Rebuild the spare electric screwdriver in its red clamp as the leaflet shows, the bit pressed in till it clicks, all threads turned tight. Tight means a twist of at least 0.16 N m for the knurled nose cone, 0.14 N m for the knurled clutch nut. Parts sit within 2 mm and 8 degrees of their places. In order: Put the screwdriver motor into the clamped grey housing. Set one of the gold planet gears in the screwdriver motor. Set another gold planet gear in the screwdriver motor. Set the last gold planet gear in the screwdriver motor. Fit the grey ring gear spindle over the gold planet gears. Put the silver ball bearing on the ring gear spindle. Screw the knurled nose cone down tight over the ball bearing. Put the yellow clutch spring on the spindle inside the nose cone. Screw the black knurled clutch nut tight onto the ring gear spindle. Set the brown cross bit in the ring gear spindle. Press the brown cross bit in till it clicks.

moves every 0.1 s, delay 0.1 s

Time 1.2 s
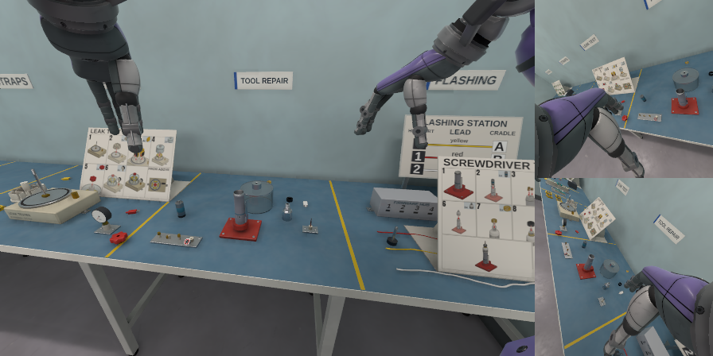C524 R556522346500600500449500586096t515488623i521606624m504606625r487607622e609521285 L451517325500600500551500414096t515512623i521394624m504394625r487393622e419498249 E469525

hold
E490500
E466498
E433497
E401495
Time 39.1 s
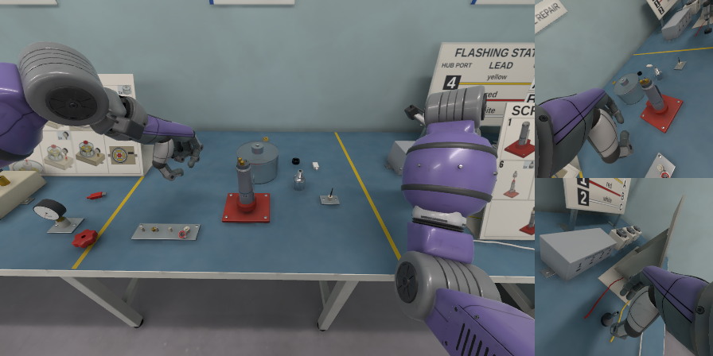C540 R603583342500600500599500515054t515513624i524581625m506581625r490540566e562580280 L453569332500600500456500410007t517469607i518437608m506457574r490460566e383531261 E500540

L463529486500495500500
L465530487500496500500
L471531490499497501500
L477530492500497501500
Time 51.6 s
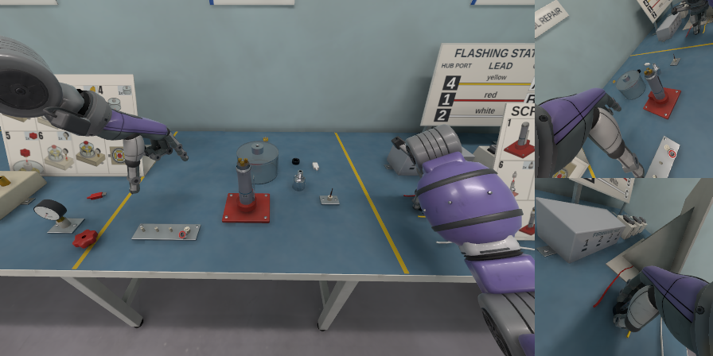C540 R604601341501600500599499515021t516527624i524563626m507563625r490543556e590577267 L446564332500600500448500415072t515513623i515394624m507456574r490460566e381528259 E500540

Re521479498
Re519478499
Re517478500
Re516477500
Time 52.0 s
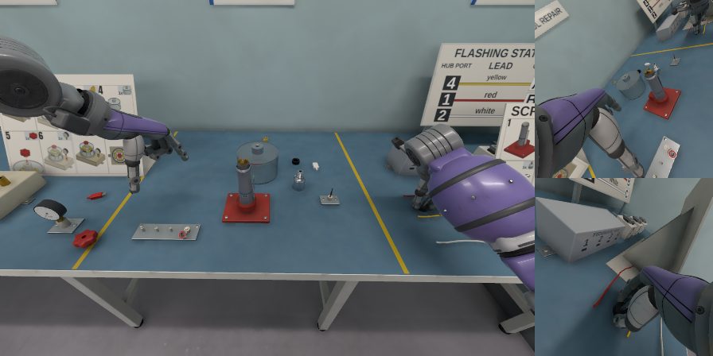C540 R604601341500600500599500515021t516527624i524563626m507563625r490543556e597570266 L446564332500600500448500415072t515513623i515394624m507456574r490460566e381528259 E500540

Re514477501
Re512477501
Re511476502
R500499500e509476502
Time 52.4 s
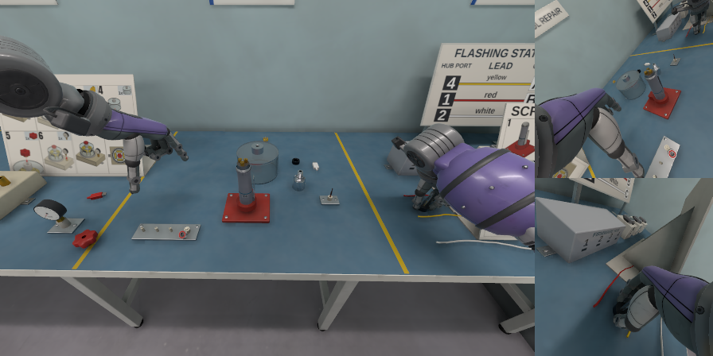C540 R604601341500600500599500515021t516527624i524563626m507563625r490543556e604558266 L446564332500600500448500415072t515513623i515394624m507456574r490460566e381528259 E500540

Re507477503
Re506477503
Re505478503
Re503478504
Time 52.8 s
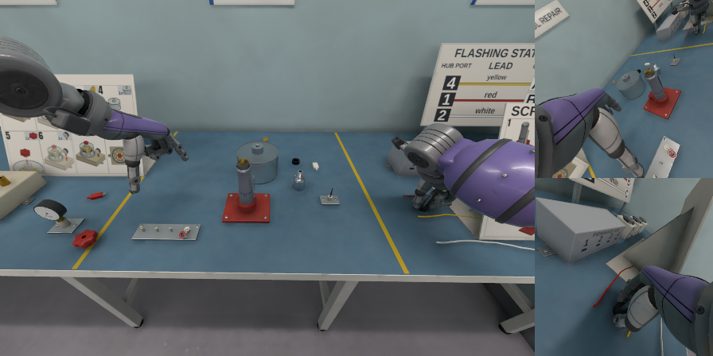C540 R604601341500600500599500515021t516527624i524563626m507563625r490543556e607548267 L446564332500600500448500415072t515513623i515394624m507456574r490460566e381528259 E500540

Re502477504
Re501478504 Lt500494502i500505502
R500496500e500482504 Lt500489502i500512502
R500490500e501487501 Lt500485501i500516501
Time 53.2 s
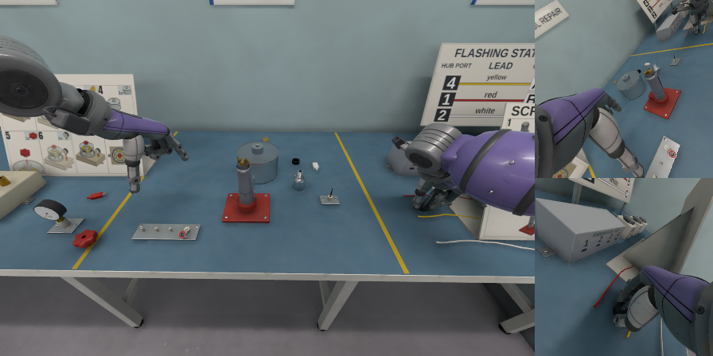C540 R604601341500600500599500515021t516527624i524563626m507563625r490543556e608539269 L446564332500600500448500415068t515509624i515397625m507456574r490460566e381528259 E500540

R498481500500498500500t500510498i498494498m500496498e502490499 Lt500489500i500512500
R495473500500495500500e503491497 Lt500491499i500510499
R488466500500492500500e503488497 Lt500490500i500512500
R479462500500490500500e502485498 Lt500487500i500511500
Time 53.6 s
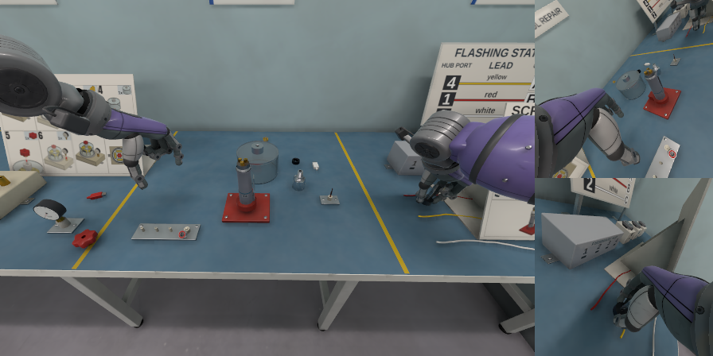C540 R602592341500600500598500520021t516527624i523562625m507563625r490543556e609534267 L446564332500600500448500415043t515494624i515416625m507456574r490460566e381528259 E500540

R470463500500489500500 Lt500489500i500505500
R463465500499489500500 Lt500501500
R459471499499489500500 Lt500498499i501507499m500500499r500499499
R456474499500488500500 Lt500499500i500502500m500500501r500500501
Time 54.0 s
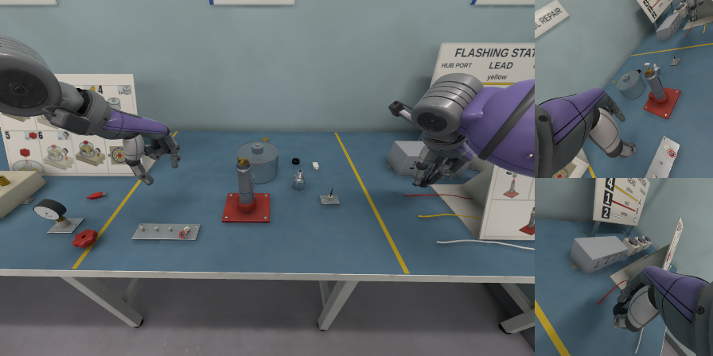C540 R590577341500600500594500534021t515527624i523562625m507563625r490543556e608530269 L446564332500600500448500415029t515484625i515423625m507456574r490460566e381528259 E500540

R454477500500488500500e486489515 Li500501500m500500501r500500501
R452479500500489500500e482486517 Lt500500501i500498500
R450481500500489500500e481481517 Lt500499500i500498500
R450483500500488501500e478474515 Lt500498500i500499501
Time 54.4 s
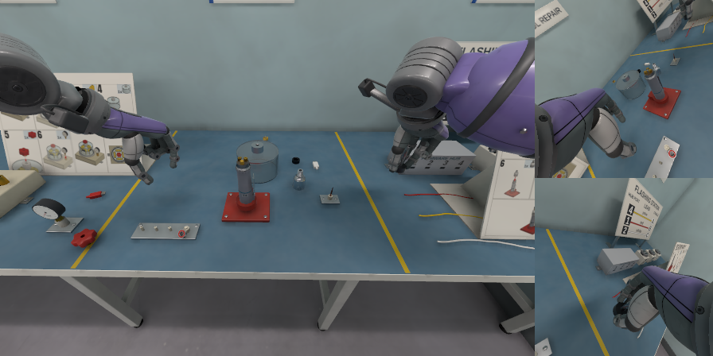C540 R568566341500600501586499552021t515527624i523562625m507563625r490543556e599523277 L446564332500600500448500415028t515483625i515425625m507456574r490460566e381528259 E500540

R452487499499488500500e477479515
R450485500500489500500e475477514
R450489499499489500500e472478514
R449488499500488501500e471484514
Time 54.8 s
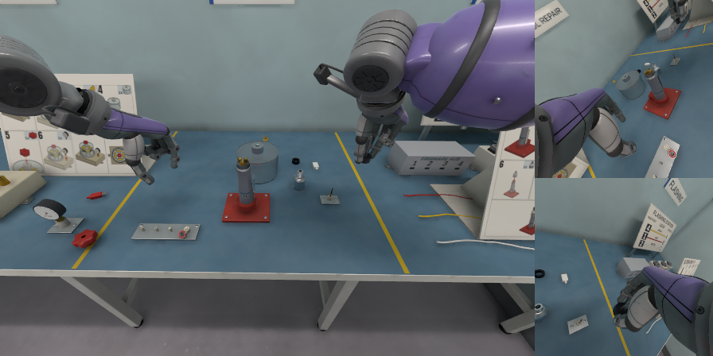C540 R546560341501600500575499566021t515527624i523562625m507563625r490543556e588513284 L446564332500600500448500415026t515482625i515425626m507456574r490460566e381527259 E500540

R450490499500489501500e471491514
R450491500500489501500e469494514
R449492500500488500500e467494513
R449494499500488500500e465495512
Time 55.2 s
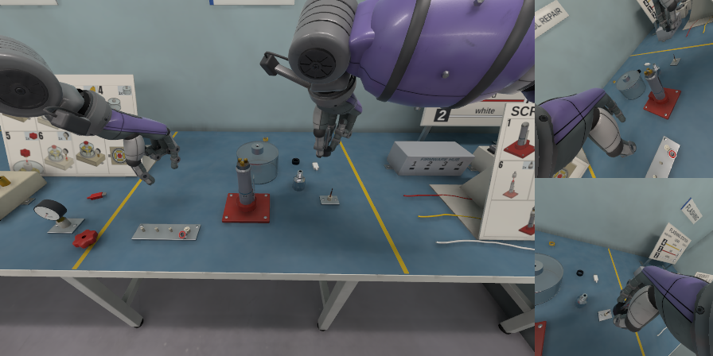C540 R524556341500600500563500578021t515527624i523562625m507563625r490543556e574510290 L446564332500600500448500415026t515481625i515425626m507456574r490460566e381528259 E500540

R450494500500489500500e464495510
R449495500500489500500e463498509
R452497499500488501500e467497506
R457499499500488501500
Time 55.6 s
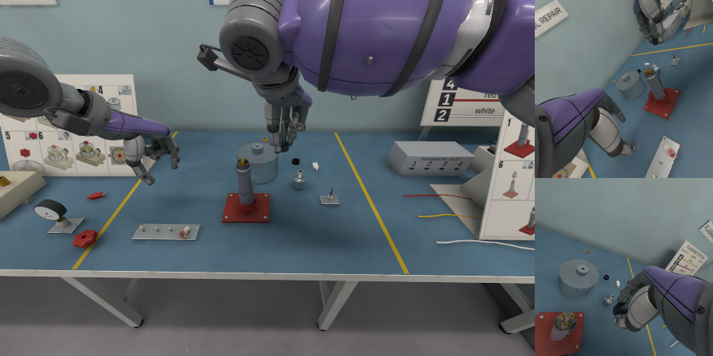C540 R505554341501600500551500586021t515527624i523562625m507563625r490543556e562508293 L446564332500600500448500415026t515481625i515425626m507456574r490460566e381528259 E500540

R464500500501490501500 L500500500
R472502500501494500500
R482505500500496500500
R491508500
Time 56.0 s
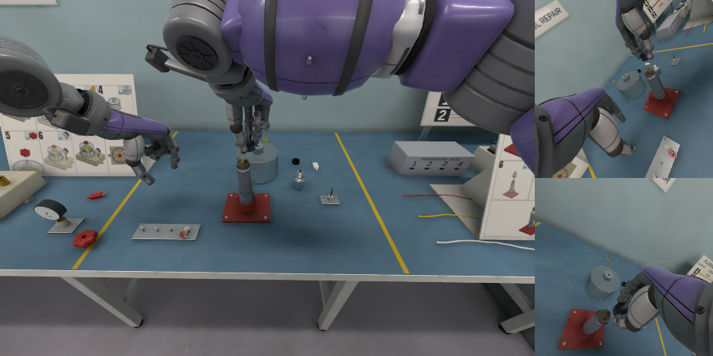C540 R487554341501600500537500593021t515527624i523562625m507563625r490543556e550509295 L446564332500600500448500415026t515481625i515425626m507456574r490460566e381528259 E500540

R498506500
hold
hold
hold
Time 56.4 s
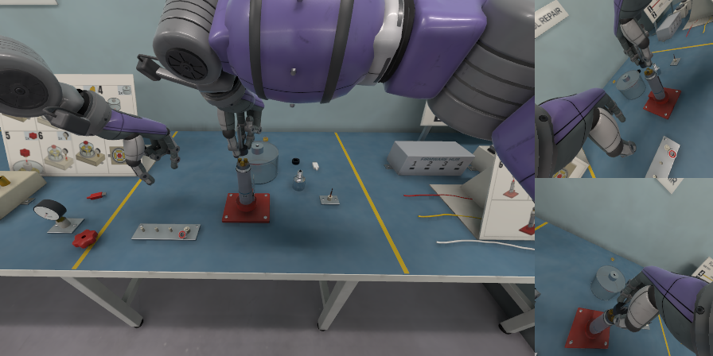C540 R486556341500600500536500593021t515527624i523562625m507563625r490543556e549510295 L446564332500600500448500415026t515481625i515425626m507456574r490460566e381528259 E500540

R500502500
R500504501
R500505501
R500505501
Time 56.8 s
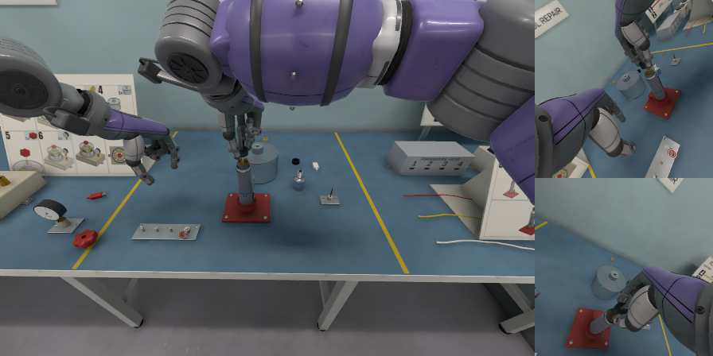C540 R486557341500600500536500593021t515527624i523562625m507563625r490543556e549510295 L446564332500600500448500415026t515481625i515425626m507456574r490460566e381528259 E500540

R501506500
R501506500
R500505501
R499505500
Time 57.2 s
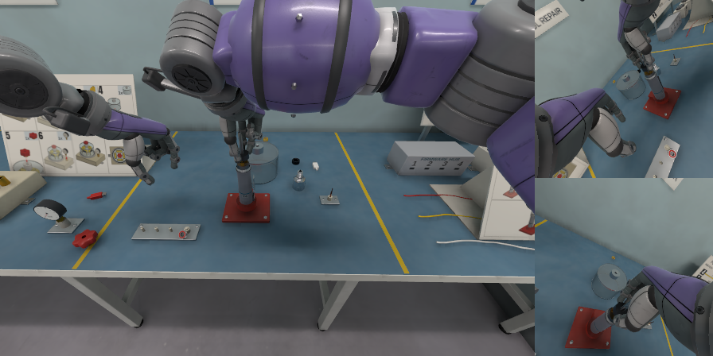C540 R486560342500600500536500593021t515527624i523562625m507563625r490543556e550512296 L446564332500600500448500415026t515481625i515425626m507456574r490460566e381528259 E500540

R500506500
R500506500
R500505500
hold
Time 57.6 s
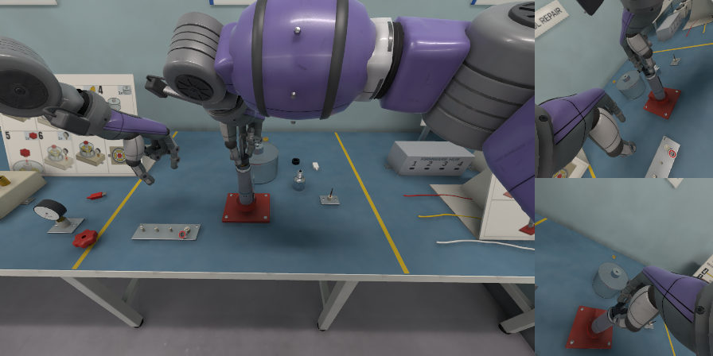C540 R486562342500600500536500593021t515527624i523562625m507563625r490543556e550513296 L446564332500600500448500415026t515481625i515425626m507456574r490460566e381528259 E500540

R500501500
hold
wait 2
R500499500t501506499i500497499m500498500 L501503498500492500500
Rt500501500i500499500m500499500 L501505497500483500500
